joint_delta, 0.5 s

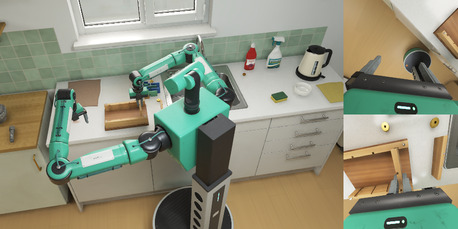R joints 101 17 -102 100 -82 80 -70, 536 6 105, 0 -1 -100, -49 -87 1, 11. L joints 109 78 -87 112 103 -108 37, 465 444 256, 0 0 -100, 0 -100 0, 110. Torso joints 659. Base. Camera -728 727 1408, 57 -44 -70, -63 -78 -2

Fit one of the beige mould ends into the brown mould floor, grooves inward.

R490498491501484491505489 B500500500
